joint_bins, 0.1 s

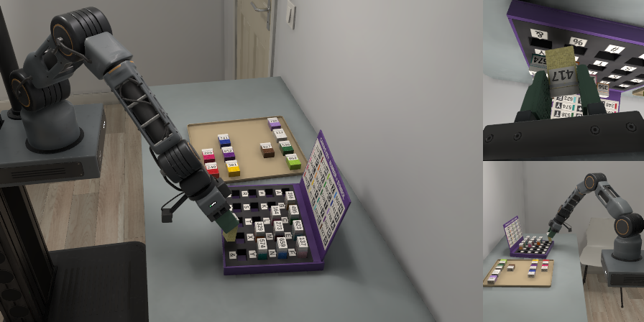R joints 49 45 89 41 27 -96, 492 -407 100, 50 -11 -86, -18 96 -22, 33. Torso joints 525. Base. Camera 383 -1138 804, 15 79 -59, 98 -18 2

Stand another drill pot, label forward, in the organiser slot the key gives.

133 132 123 143 134 124 80 128 128 128 128
